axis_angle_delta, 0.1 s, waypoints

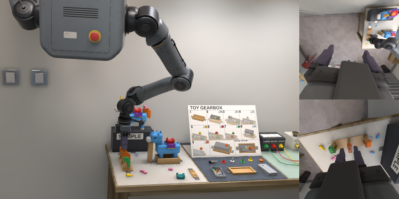R 273 -158 105, 0 0 -100, 98 22 0, 29. L 320 108 591, 0 0 -100, 0 -100 0, 94. Base. Camera -1589 -297 838, 97 1 -25, 3 -100 6

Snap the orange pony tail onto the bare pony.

right position: 0.0 0.0 -0.4
left position: 0.0 0.0 0.0
base: 0.0 0.0 0.0
